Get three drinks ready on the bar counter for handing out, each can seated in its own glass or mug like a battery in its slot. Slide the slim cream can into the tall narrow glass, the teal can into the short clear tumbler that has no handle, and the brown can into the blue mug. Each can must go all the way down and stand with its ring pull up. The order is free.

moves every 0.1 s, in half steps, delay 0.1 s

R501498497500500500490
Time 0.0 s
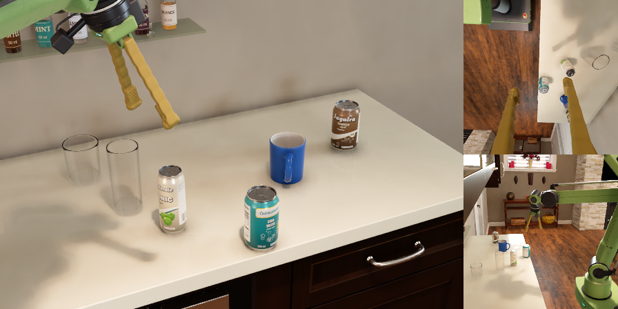C529 R469608475528595513439507579096e441532322

R503502501504506502500
R502508508507516505500
R503514517513528507500
R504518523517538509500
R503522526519548512500
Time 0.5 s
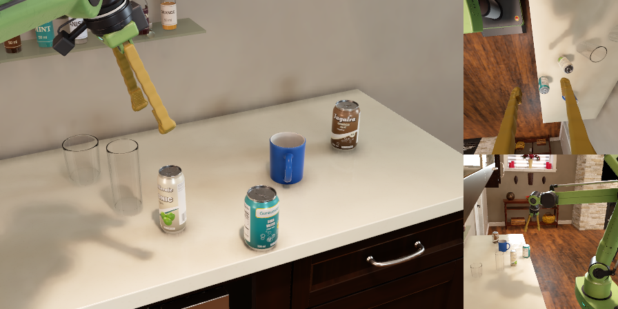C529 R469611478526595516455498589086e441531324

R503526530522554515500
R502530536523558517500
R504530535524560518500
R504528535522558519500
R504528535522558519500
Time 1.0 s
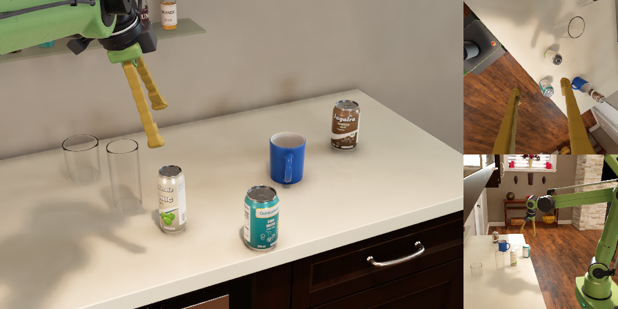C529 R470620488522595522508476597086e442530331

R502528536522558522500
R502530536520558523500
R503530533520558523500
R504528535520560523500
R504528535518560524500
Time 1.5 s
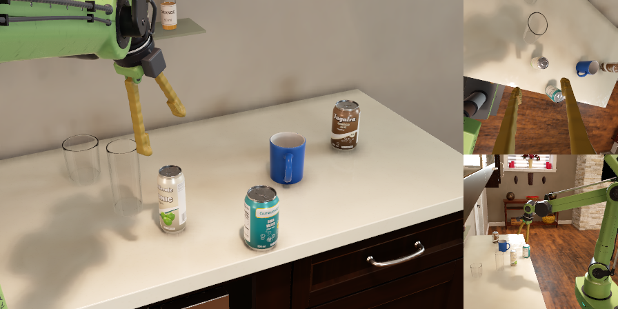C529 R470628498516594529562467571086e442529340

R504528535517558527500
R504528535517556527500
R503528533517558527500
R502528536516558528500
R503528533514556529500
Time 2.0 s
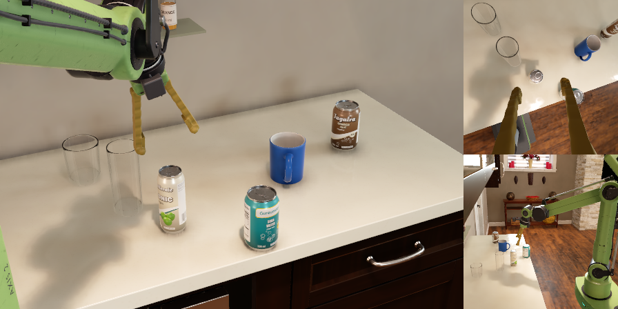C529 R470637508511593536595480523086e444528350

R503526530513548527500
R502520524510540522500
R503514517507532517500
R502510515506524515500
R500506509503516510500
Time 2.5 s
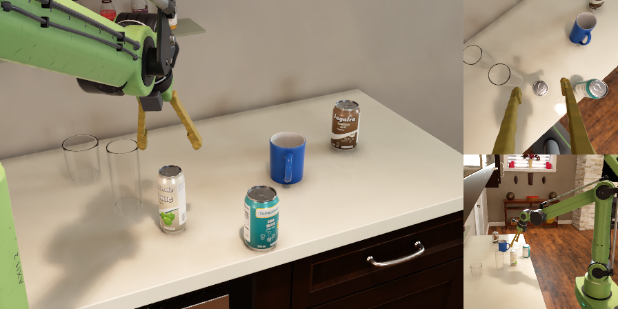C529 R471642515507591541599498487086e445529357

hold
hold
hold
R503498498
hold
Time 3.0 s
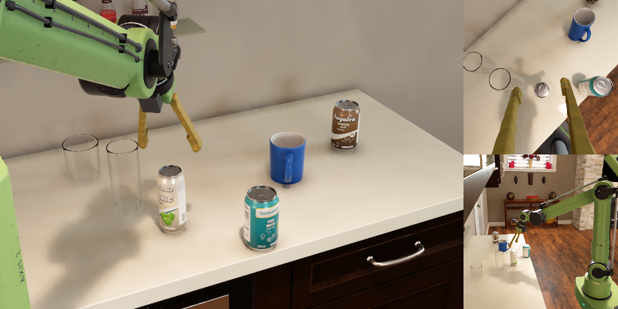C529 R471643516507591541599500484086e445529358

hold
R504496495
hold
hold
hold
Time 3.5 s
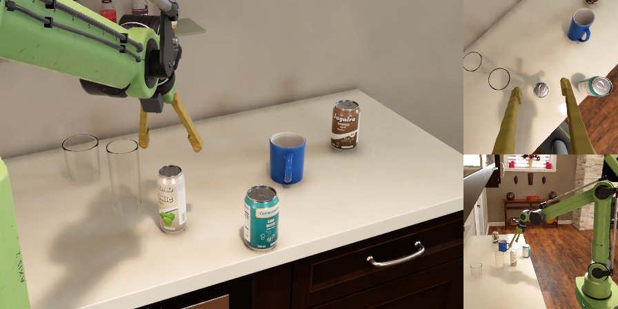C529 R471643515507591541599500484086e445529357

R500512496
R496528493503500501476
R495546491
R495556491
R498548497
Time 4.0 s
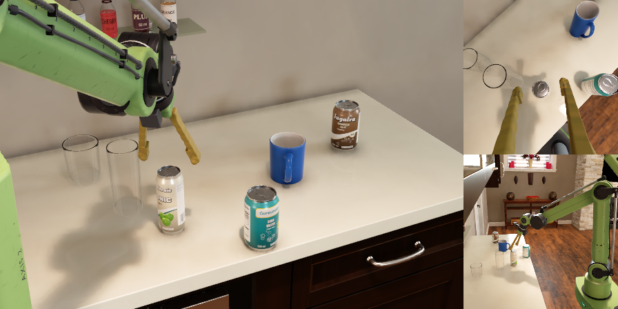C529 R470652514507591542599500484075e446529361

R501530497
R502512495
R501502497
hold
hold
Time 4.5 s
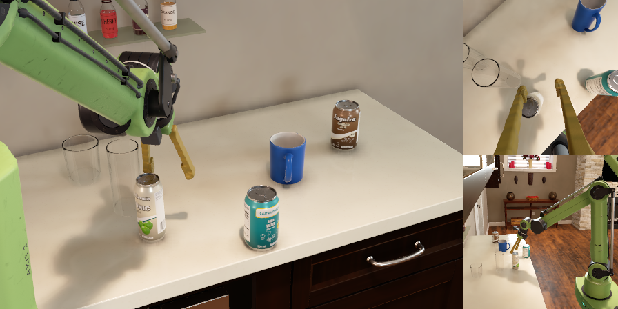C529 R470657514507591542599500484062e446529363

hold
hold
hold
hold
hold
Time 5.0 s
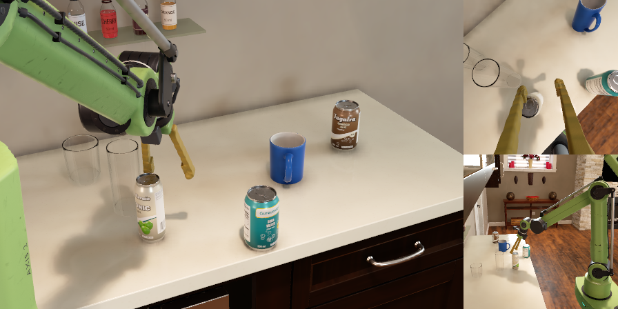C529 R470656514507591542599500484062e446529363

R501480497500500500524
R497462495500498500500
R478458481500496500500
R460468465500494500500
R456496463500492500495
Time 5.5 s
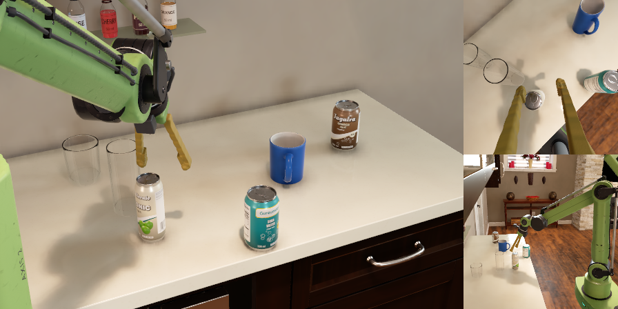C529 R465649511506591541599500486076e445528355

R466526469
R481538483499496503500
R493528492
R502514496
R502504499
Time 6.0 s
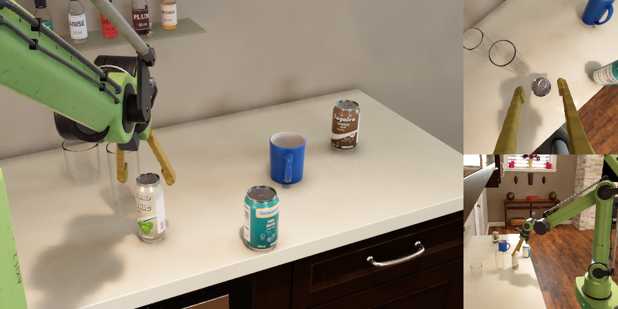C529 R460656507504591541599501490064e444529355

hold
hold
hold
hold
R503498498500500500470
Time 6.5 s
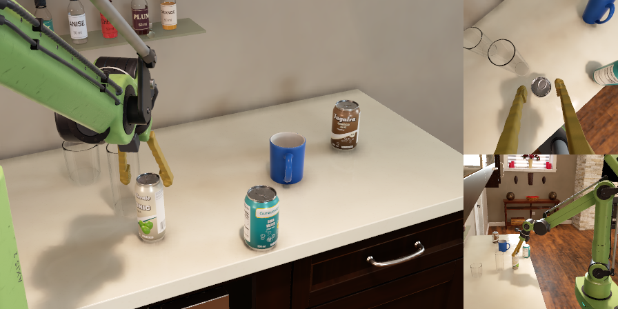C529 R460656507504591541599501490062e445529356

hold
hold
hold
hold
hold
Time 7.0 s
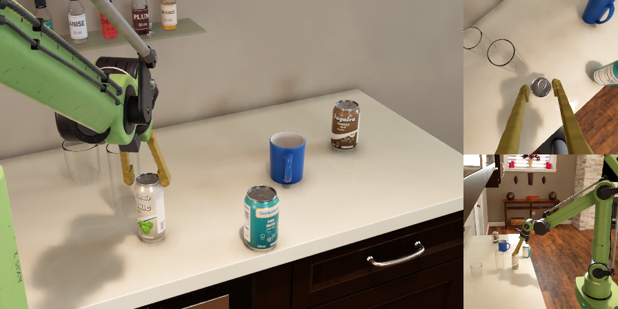C529 R460656507504591541599501490045e445529356

hold
hold
hold
hold
hold
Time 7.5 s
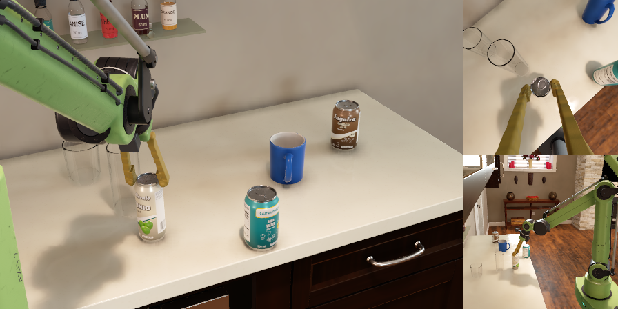C529 R460656507504591541599501490044e445529356

hold
R501484497
R501468497
R501440497500498500500
R502416499
R503400498502498499500
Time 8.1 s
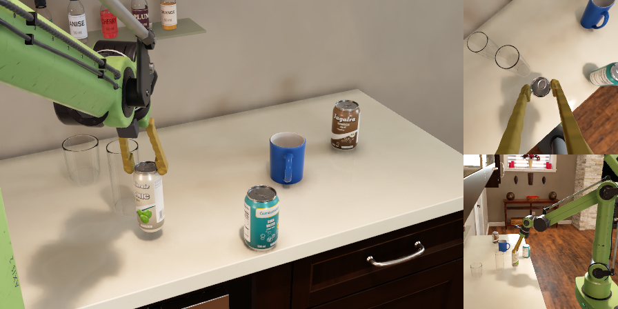C529 R460645507503591540600500490044e444528349

R502396499
R500394500
R499394503
R495398512502498499500
R486404524502496499500
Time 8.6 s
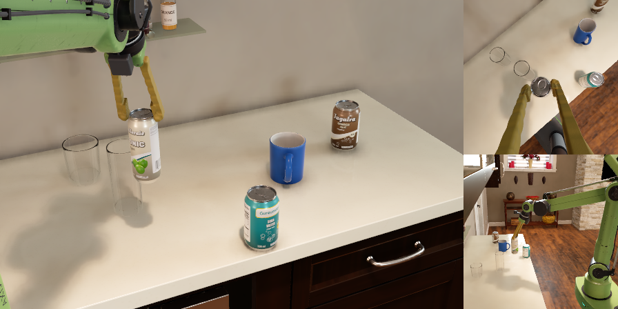C529 R459618508504591541600500491044e443529339

R473420545501494502500
R460442564501494502500
R453474579502492499500
R450498579502492499500
R460520564503492501500
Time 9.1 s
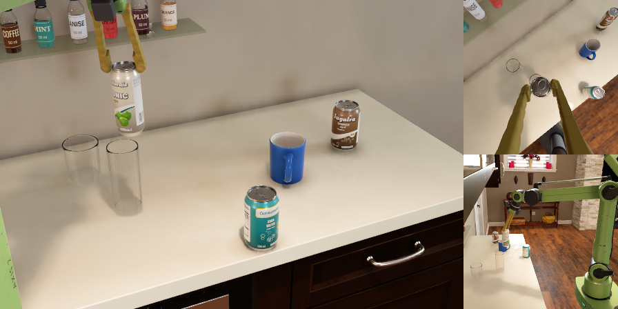C529 R448606526502591541600499497044e444528354

R473534543
R488532519
R497524502
R500510496
R502502496
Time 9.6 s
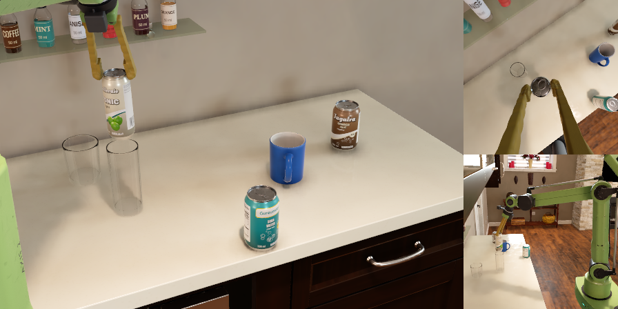C529 R444614532501591542600500499044e444529360

hold
hold
R499506494500498500500
R498518492
R499526494500500500500
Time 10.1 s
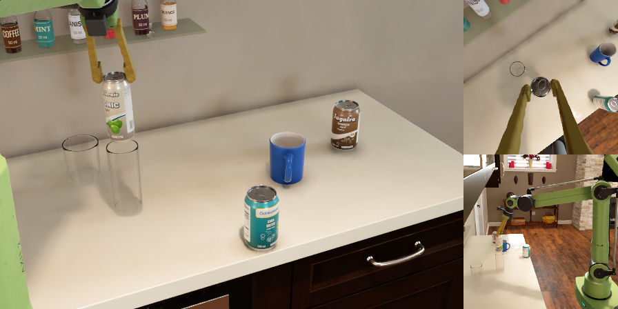C529 R444616531500591542600500500044e444529361

R502532496
R502544496
R502558496
R501570497
R501578497
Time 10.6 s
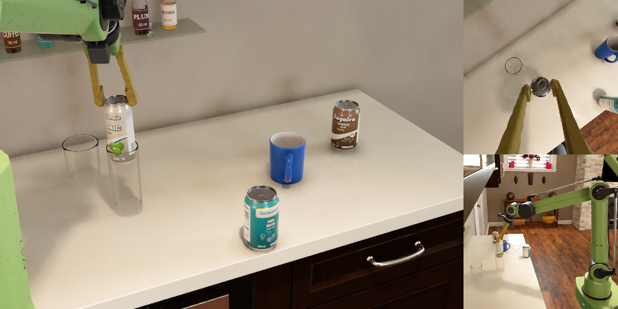C529 R444631531500591542600500500044e444529365

R501580497
R502574495
R502554496
R502532496
R501514497
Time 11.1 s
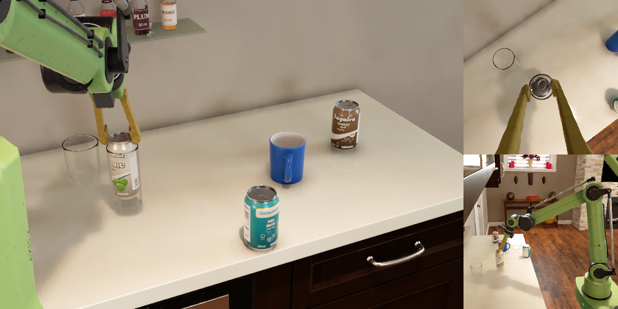C529 R444649531500591542600500500044e444530372

hold
hold
hold
R502496496501500502514
hold
R501496497500500500500
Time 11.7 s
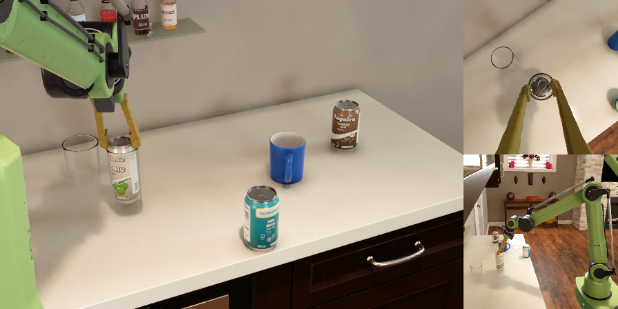C529 R444650531500591542600500500044e444531373

hold
hold
hold
hold
hold
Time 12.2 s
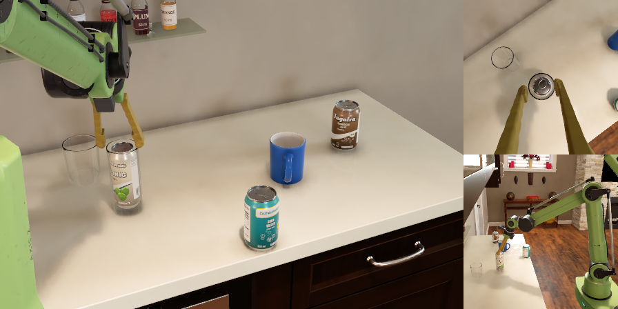C529 R444649531500591542600500500058e444531373

R503482498500500500532
R507464501
R526448510500502500500
R550442527501506502500
R576458542503508501500
R595482550503510498500
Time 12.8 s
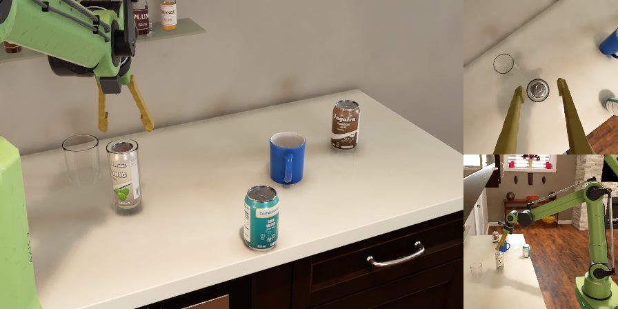C529 R451639535501591541600501497081e446531373

R601500553502512499500
R601506553502512499500
R601508553503510498500
R598510552503510498500
R598510552503512498500
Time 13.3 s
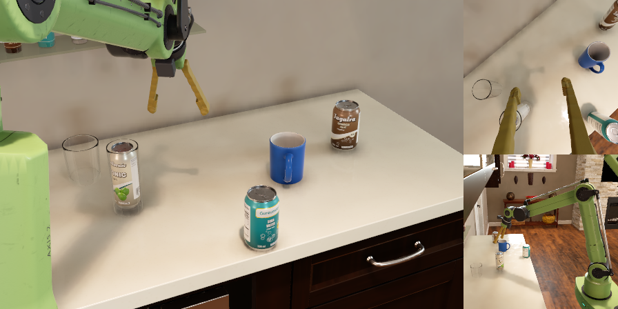C529 R478640550505590543599500488090e452535388

R601510553503512498500
R601510553503512498500
R600510551502510499500
R598510552502510499500
R600510551503512498500
